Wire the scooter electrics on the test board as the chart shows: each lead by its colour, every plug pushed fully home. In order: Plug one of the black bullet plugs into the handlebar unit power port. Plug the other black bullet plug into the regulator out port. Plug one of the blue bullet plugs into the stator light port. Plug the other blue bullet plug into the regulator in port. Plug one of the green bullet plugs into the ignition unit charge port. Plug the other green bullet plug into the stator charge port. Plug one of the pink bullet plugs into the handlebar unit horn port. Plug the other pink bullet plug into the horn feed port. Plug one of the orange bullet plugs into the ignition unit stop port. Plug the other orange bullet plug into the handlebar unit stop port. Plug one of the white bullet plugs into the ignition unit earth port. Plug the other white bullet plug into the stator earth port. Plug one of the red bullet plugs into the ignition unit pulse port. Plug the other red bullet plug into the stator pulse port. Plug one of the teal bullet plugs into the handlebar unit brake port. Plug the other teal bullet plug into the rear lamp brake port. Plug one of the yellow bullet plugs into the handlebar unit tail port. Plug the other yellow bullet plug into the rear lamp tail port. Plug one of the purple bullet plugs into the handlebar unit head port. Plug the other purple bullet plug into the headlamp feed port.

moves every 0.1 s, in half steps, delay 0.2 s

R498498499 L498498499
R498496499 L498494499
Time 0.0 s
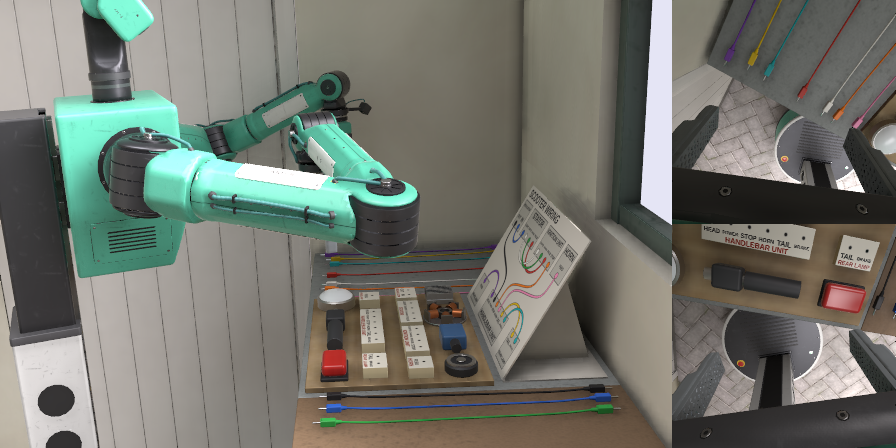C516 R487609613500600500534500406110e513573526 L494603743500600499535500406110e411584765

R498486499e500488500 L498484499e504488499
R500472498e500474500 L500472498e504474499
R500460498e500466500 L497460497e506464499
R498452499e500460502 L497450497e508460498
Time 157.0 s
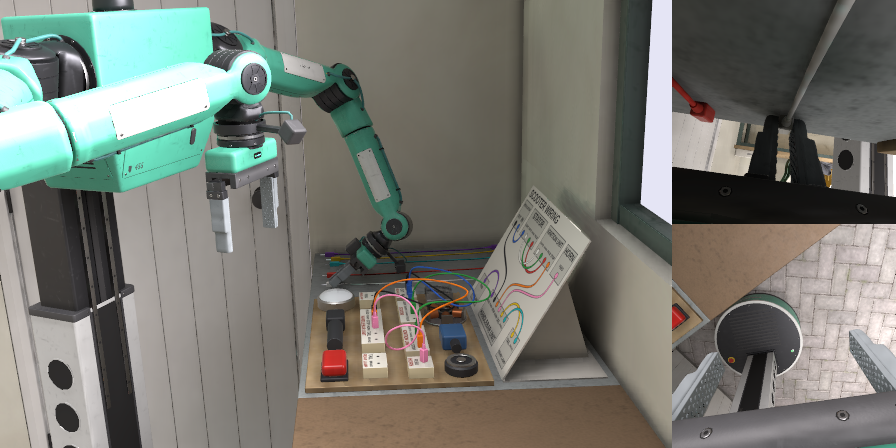C516 R466573508500600500458500409110e395532451 L486666710423564500500500400011e494547735

L500494500
L502482500
L499460496
L493438489
L483416482
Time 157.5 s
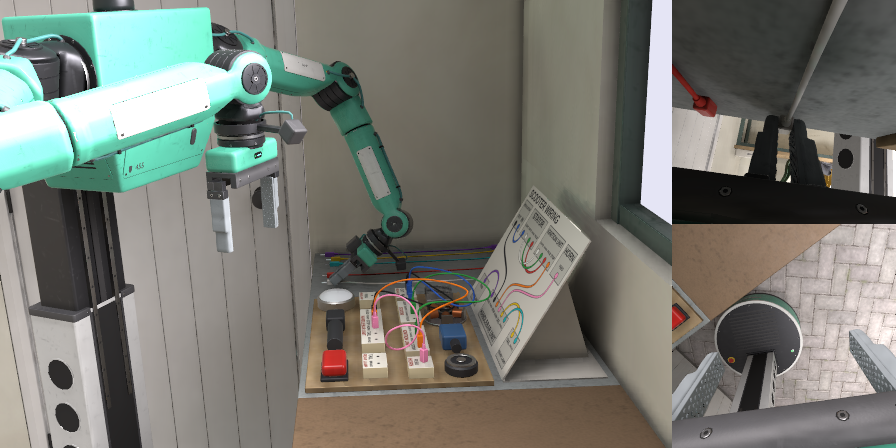C516 R466573508500600500458500409110e395532451 L486663710424565500500500400011e494546736

L475398475500500500500
L465388470
L458382465
L456380464
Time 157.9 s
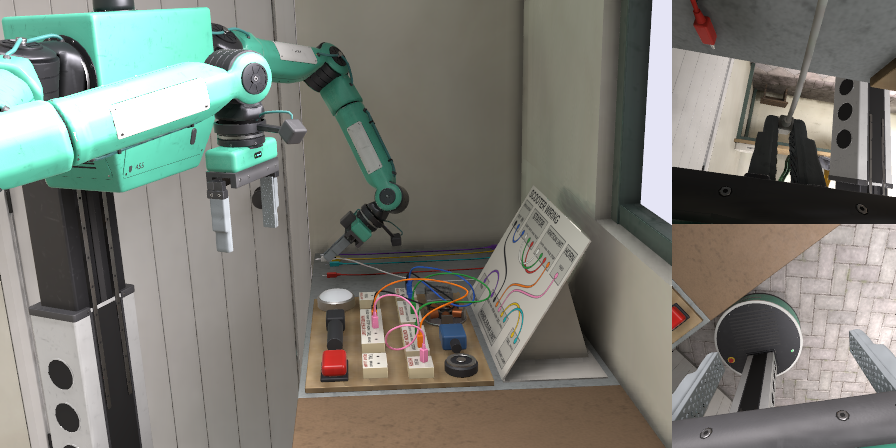C516 R466573508500600500458500409110e395532451 L482642705424565500500500400011e485532746

L456382464500500500500
L459386461500500492500
L466392457500498484500e431458530
L487414450499498473500
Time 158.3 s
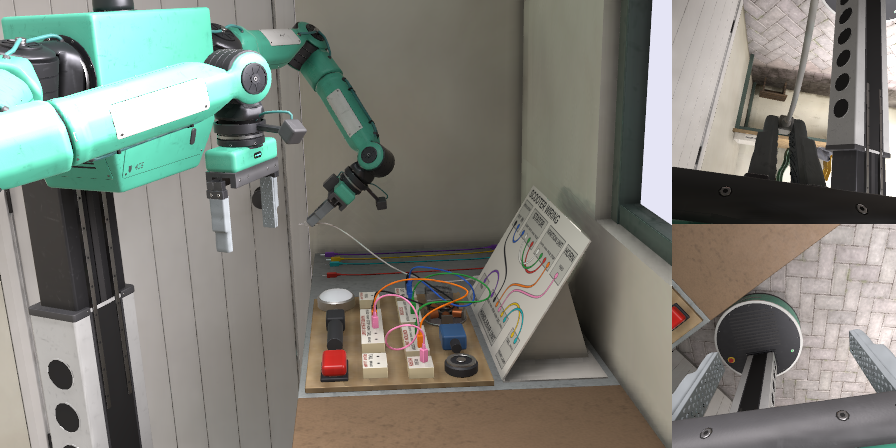C516 R466573508500600500458500409110e395532451 L474620698425566501499500400011e475522752

L514442441499500465500
L546474429500500459500
L572498418499500455500
L587512412498500451500
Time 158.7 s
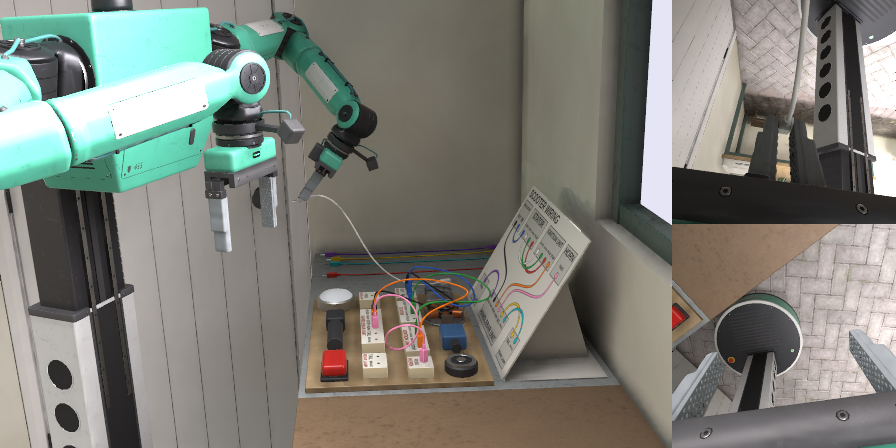C516 R466573508500600500458500409110e395532451 L476604684446584501500501400011e465516756

L591518411499500449500
L589520411500500451500
L589518411498500451500
L591518411497500449500e586536439
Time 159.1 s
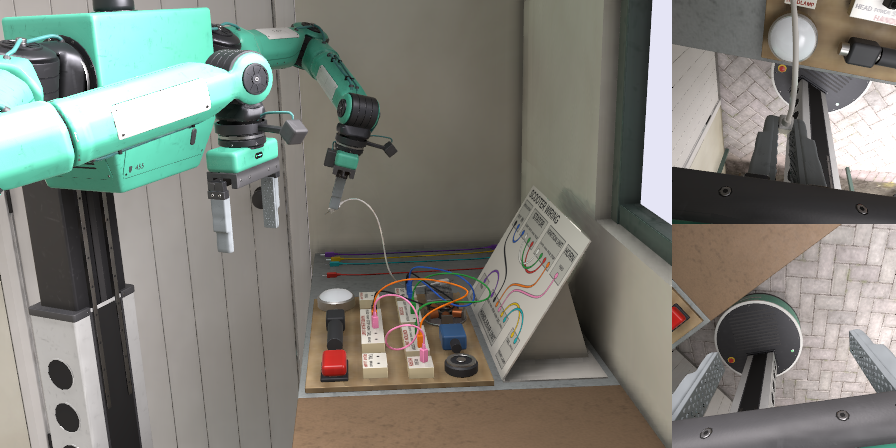C516 R467573508500600500458500409110e395532451 L493607668474597501500501400011e476522751

L591520411499500449500
L588528414499500449500
L579542422500500451500
L570560433500500451500
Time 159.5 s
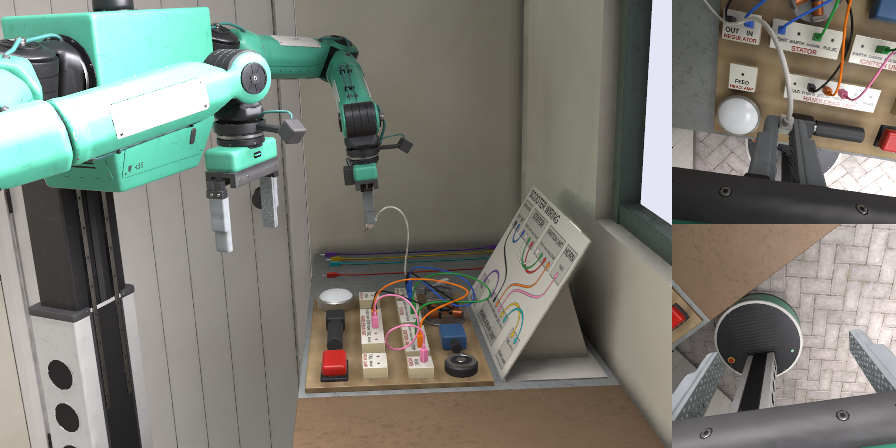C516 R466573508500600500458500409110e395532451 L515613646514599501500501400011e499533735

L560576442500500451500
L547592451500500451500
L537600458499500455500e525582426
L521594460499502465500e517576430
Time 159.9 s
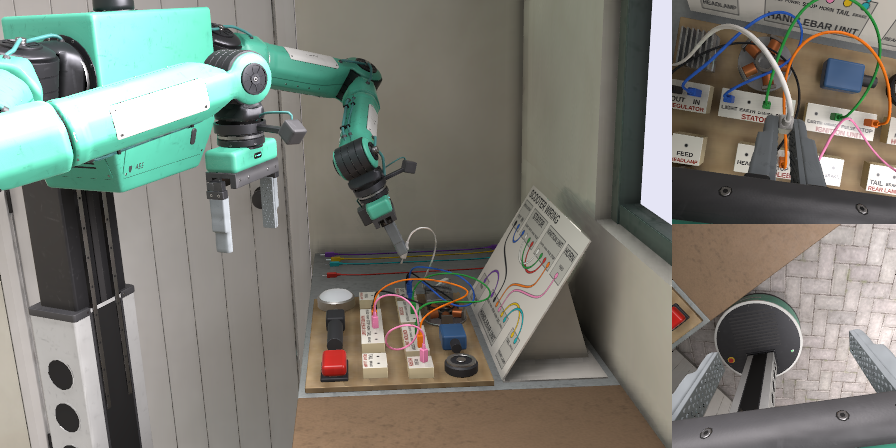C516 R466573508500600500458500409110e395532451 L529628633548588501500500400011e509548720

L509580461499502473500e510570434
L497560464500500484500
L490542469
L488526478501500498500
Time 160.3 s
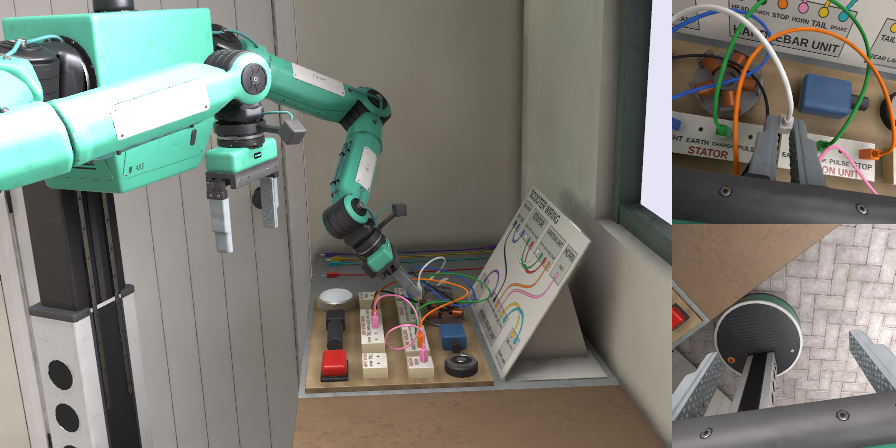C516 R466573508500600500458500409110e395532451 L532644625564577500500500400011e511560709

L491516488
L495506495
hold
hold
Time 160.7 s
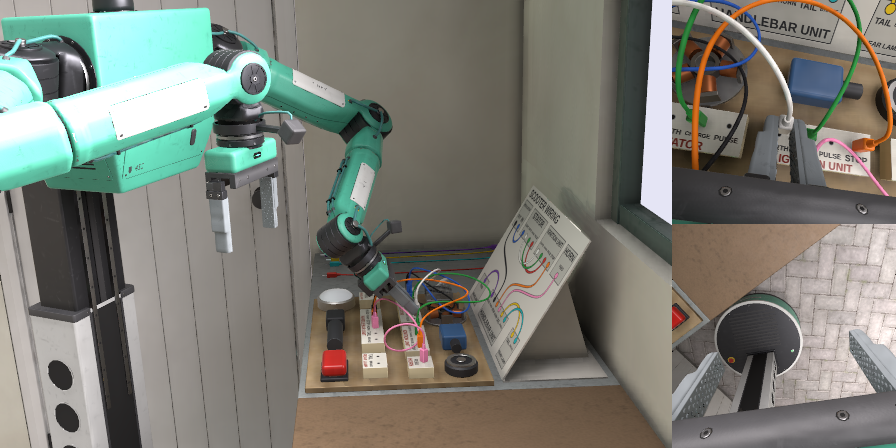C516 R466573508500600500458500409110e395532451 L531650620566576500500500400011e511566702

hold
hold
L499500502
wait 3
L499500502
L497506503
L497510503
L498510500
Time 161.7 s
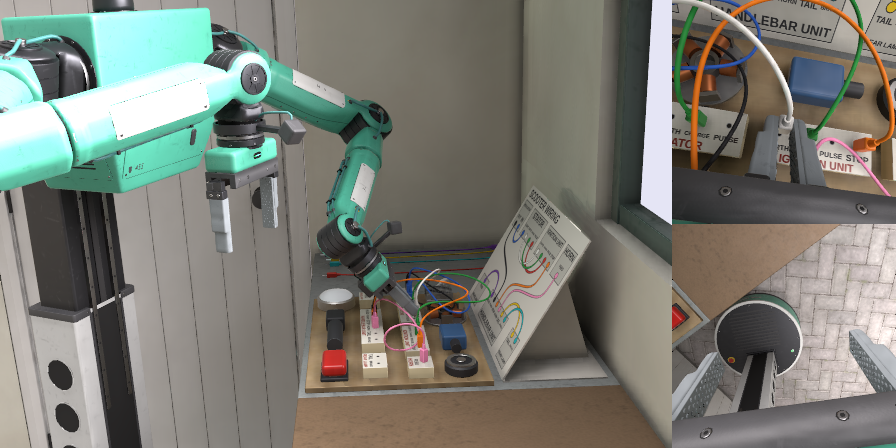C516 R466573508500600500458500409110e395532451 L531650621565576500500500400011e511567702

L498508500
L498508500
L498510500
L498510500
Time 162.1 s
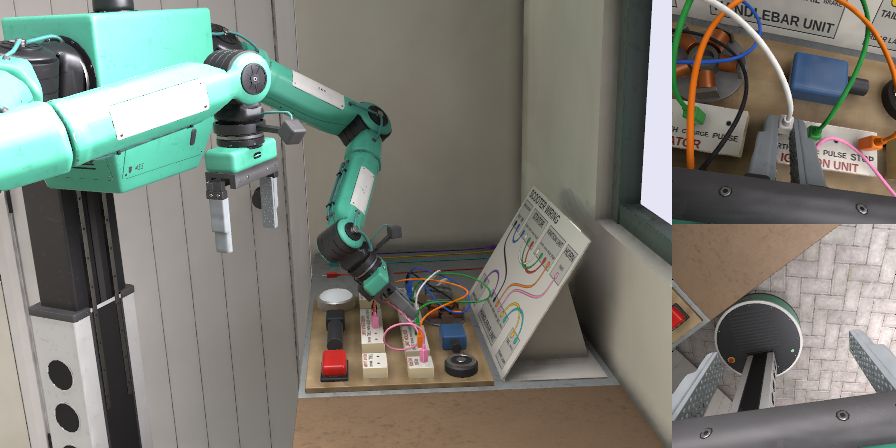C516 R466573508500600500458500409110e395532451 L530653621565576500500500400011e510568701

L499510502
L500510502
L500512502
L500512502
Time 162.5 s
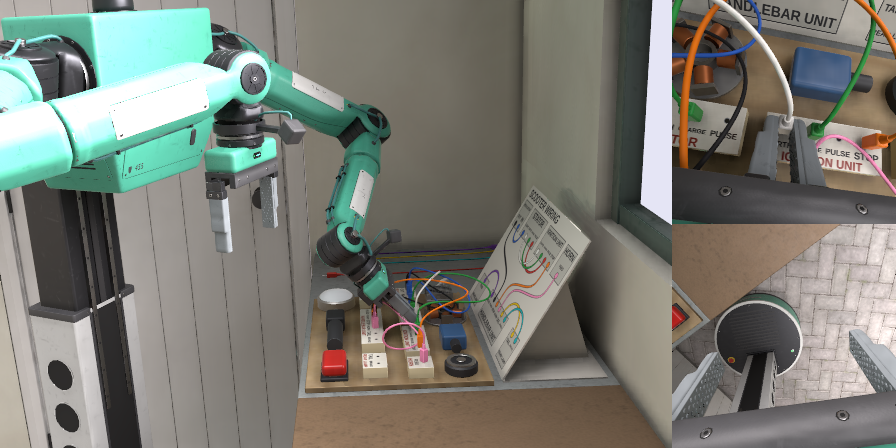C516 R466573508500600500458500409110e395532451 L530655621566575500500500400011e510569701

L500516502e502502491
L500518502
L500518502
L500500502500500500500
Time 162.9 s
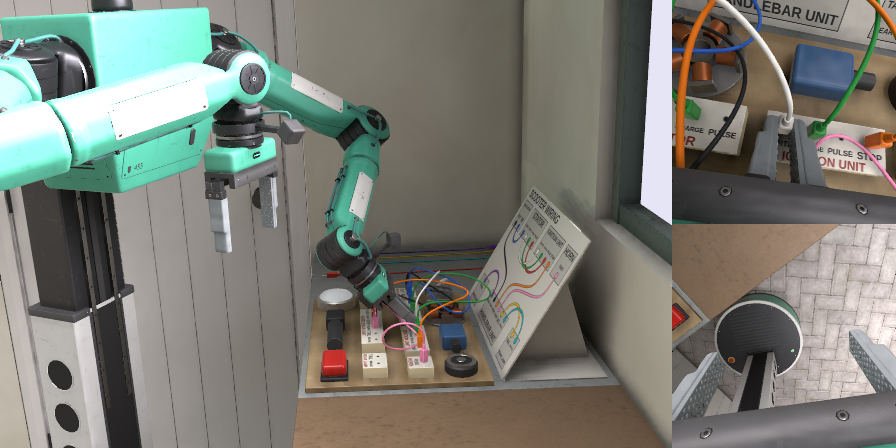C516 R466573508500600500458500409110e395532451 L530657621566575500500500400011e510570700

hold
hold
hold
hold
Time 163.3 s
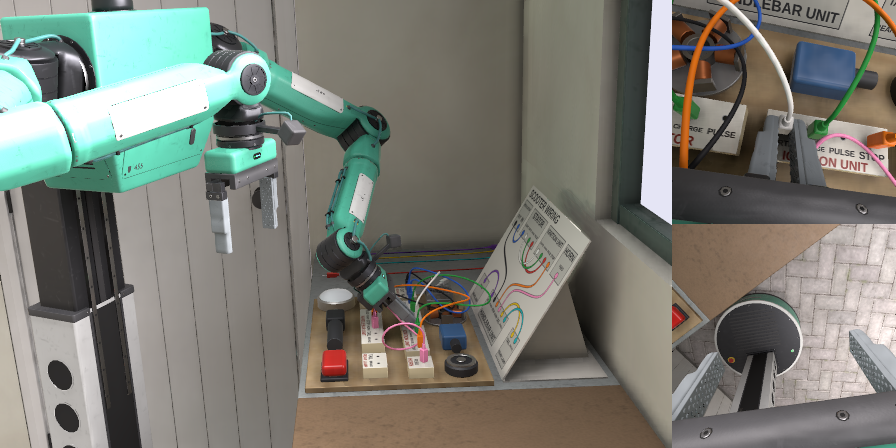C516 R466573508500600500458500409110e395532451 L530657621566575500500500400011e510570700

hold
L500498500500500502500
L500496500
hold
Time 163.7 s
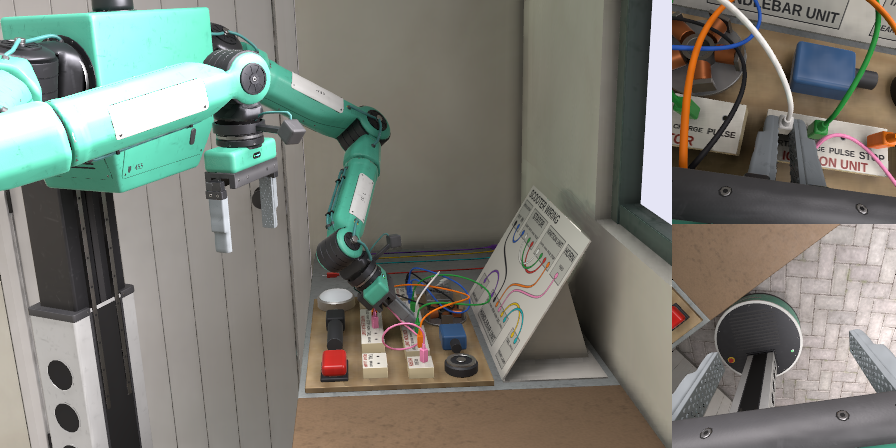C516 R466573508500600500458500409110e395532451 L530657621566575500500500400011e510570700

hold
hold
L499496502500502498515
L499496502500502498507
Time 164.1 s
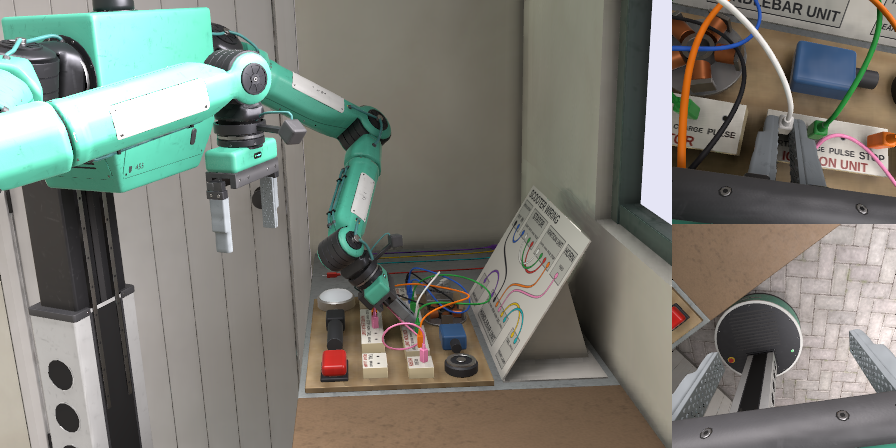C516 R466573508500600500458500409110e395532451 L530657621565576501500501400011e510569700

hold
hold
L496496501
L492488500
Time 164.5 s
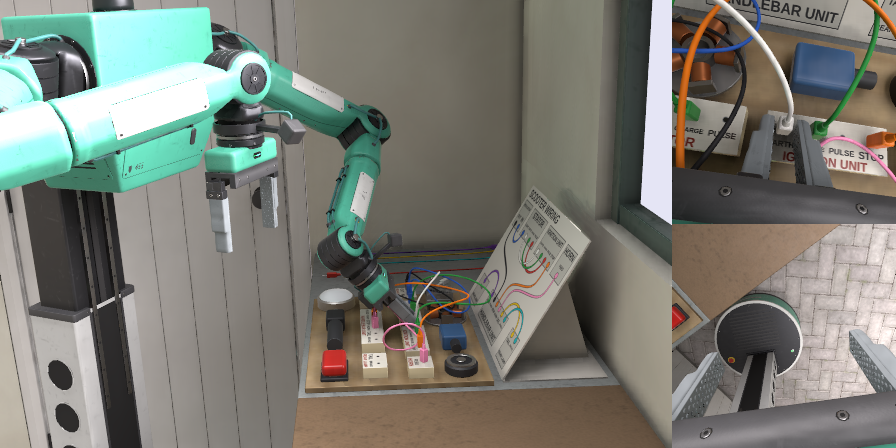C516 R466573508500600500458500409110e395532451 L530656621565576500499500400018e510569700

L484476502
L476462504502502500500
L474444511511506501500e510476508
L474426519521514503500e517460510
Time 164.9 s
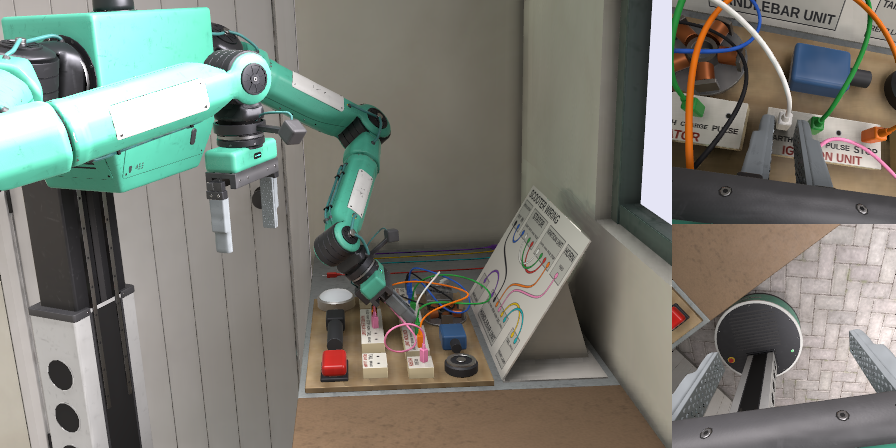C516 R466573508500600500458500409110e395532451 L528652621565576500499501400018e510568702

L481410530534524504506e520446515
L488398542547534507500e522432521
L497394554556540509500e521420526
L504400565561544511500e514416530
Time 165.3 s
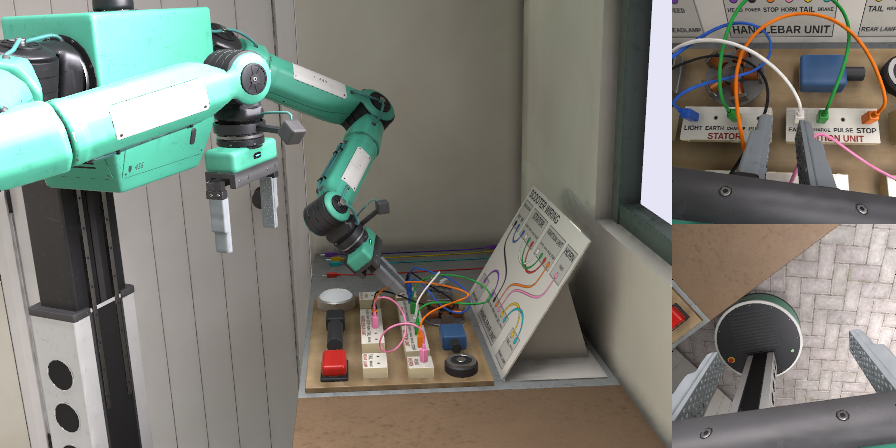C516 R466573508500600500458500409110e395532451 L524633627563577507481524405024e514557706

L513418577564544515500e503418543
L525440591562544517500e487424553
L536464602561546520500e473432563
L545484612561546522500e461444568
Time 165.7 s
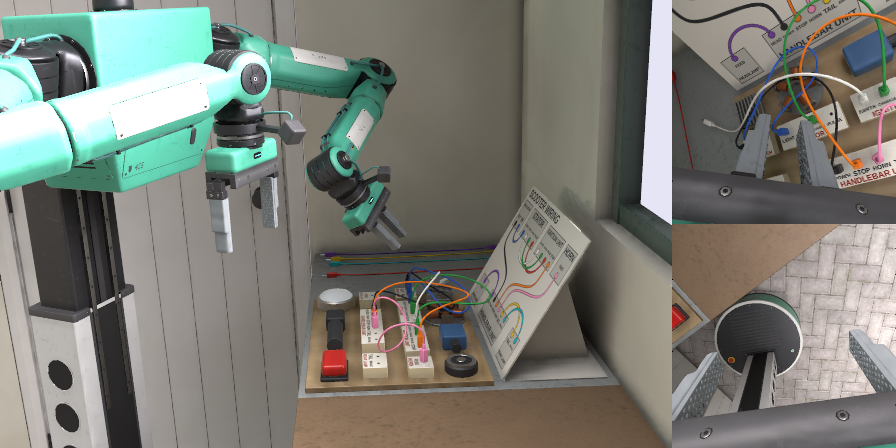C516 R466573508500600500458500409110e395532451 L527616643560577520449557436024e514539716

L548498616560544524500e456458563
L547512614560542526500e463470549
L541530603558542527500e478482526
L534552593557544529500e488500511
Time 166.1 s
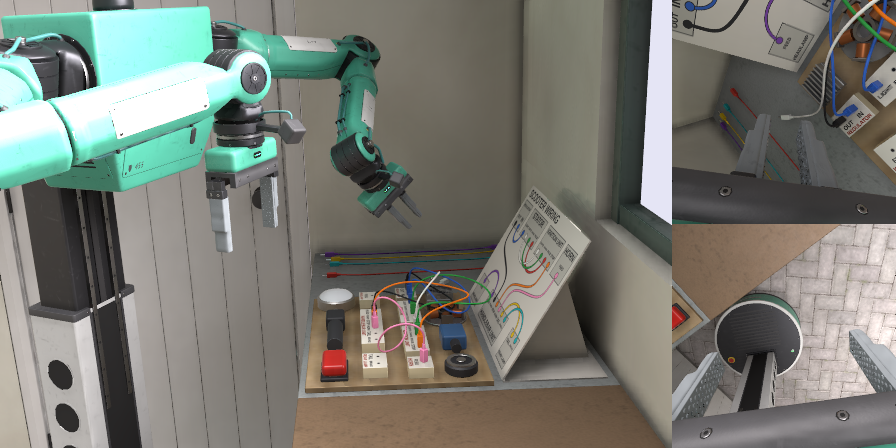C516 R466573508500600500458500409110e395532451 L537615667556575535424563485024e505529730

L529572581558544533500e501520496
L523590575556542535500e512538481
L521600567552538536500e521542470
L520602563550536535500e524550463
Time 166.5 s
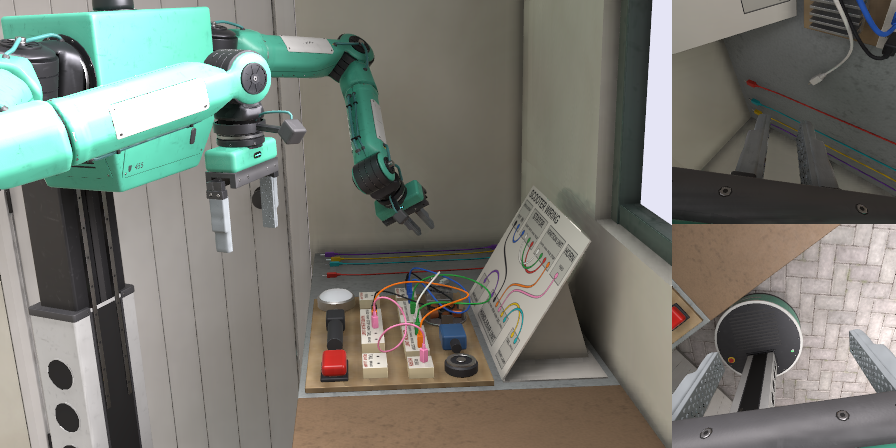C516 R466573508500600500458500409110e395532451 L544630685551571548414538535024e504532730

L518590555540530529500e516550467
L516576546531522523500
L513554534518514516500
L509534520508508508500
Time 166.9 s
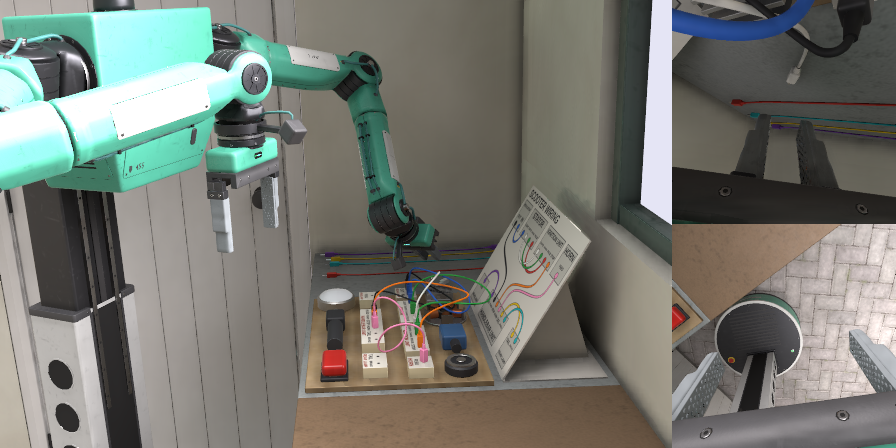C516 R466573508500600500458500409110e395532451 L549651698548566558420505560024e508542723

L504516509
hold
L498498500
L498498500
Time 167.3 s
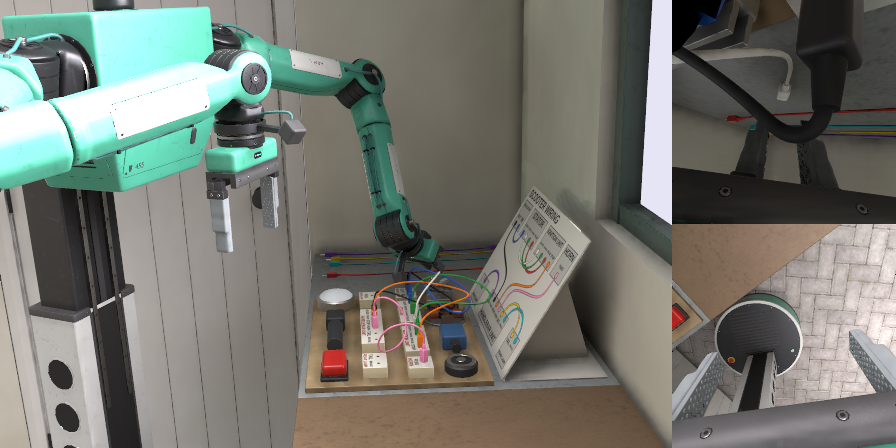C516 R466573508500600500458500409110e395532451 L550656701548565559423499563024e509544721

hold
L503504505
L512516514
L518528520500502500500
L520534524
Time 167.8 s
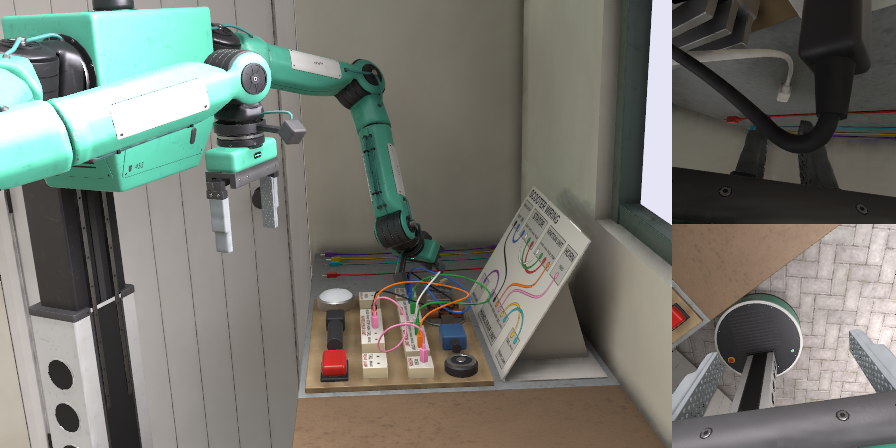C516 R466573508500600500458500409110e395532451 L552658702548565559423499563024e509545721

L518532520
L511520512
L503510505
hold
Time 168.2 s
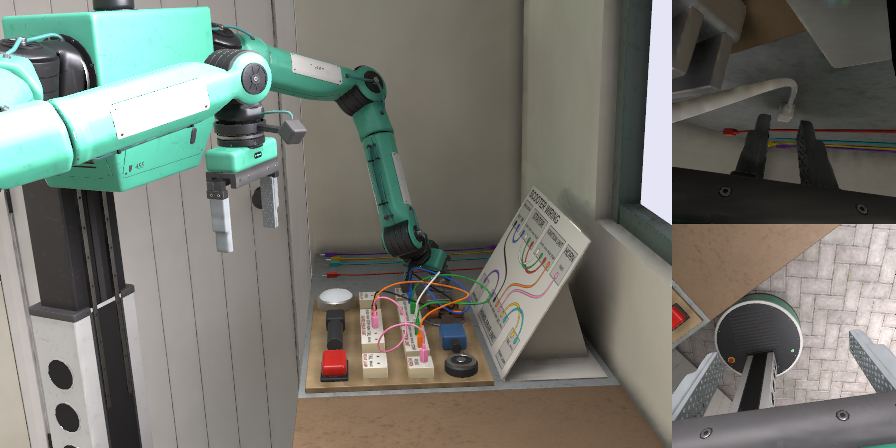C516 R466573508500600500458500409110e395532451 L556664706548565559423499564024e509549718

hold
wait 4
L498496499
hold
hold
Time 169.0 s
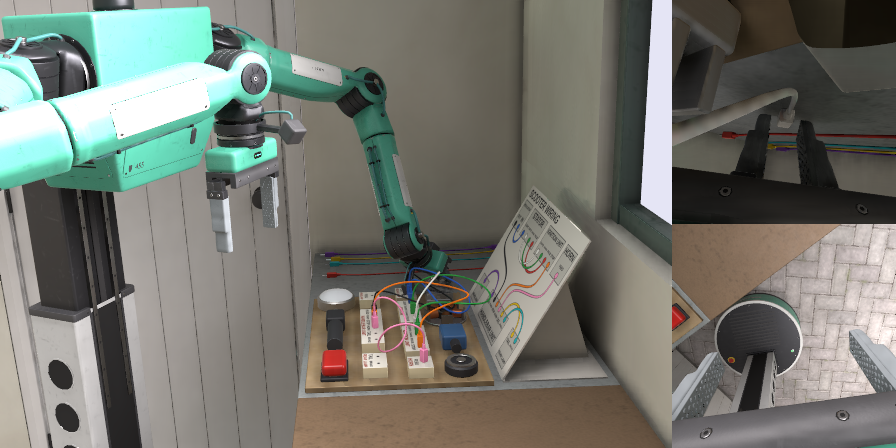C516 R466573508500600500458500409110e395532451 L556665707548565559423499564024e509549718

hold
L498500500
L498502500
L498504499
L498504499
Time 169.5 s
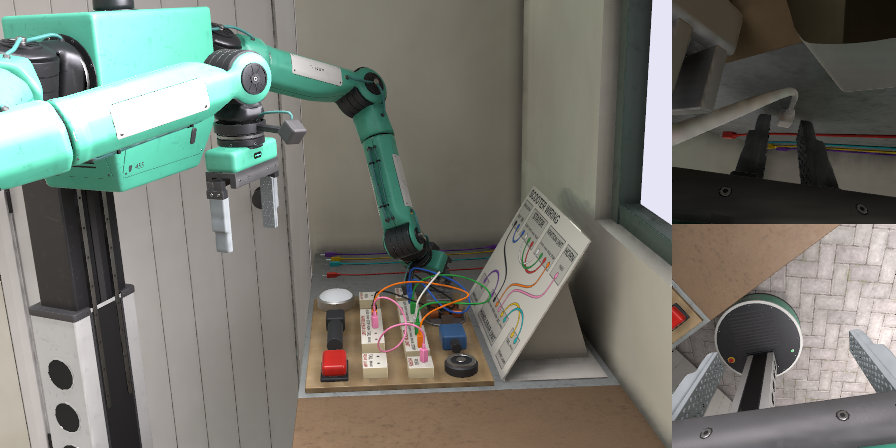C516 R466573508500600500458500409110e395532451 L556665706548565559423499564024e509549718

L498504500
L498504500
L498504500
L498504500
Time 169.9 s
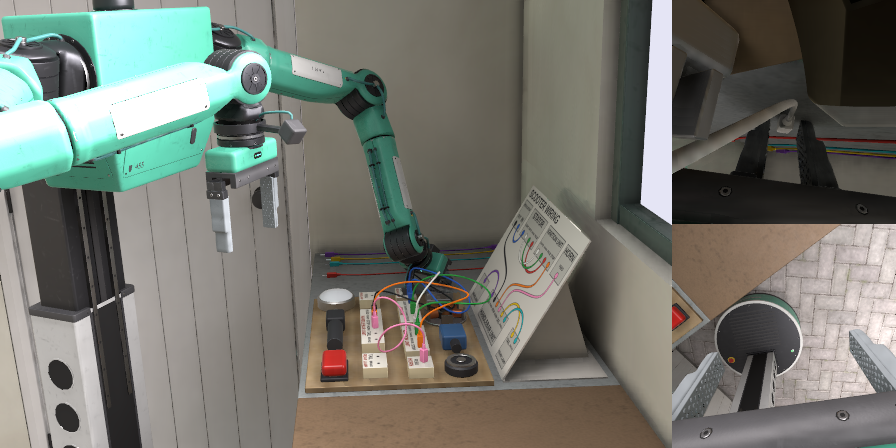C516 R466573508500600500458500409110e395532451 L556666706548565559423499564024e509550717

L498498500
hold
hold
hold
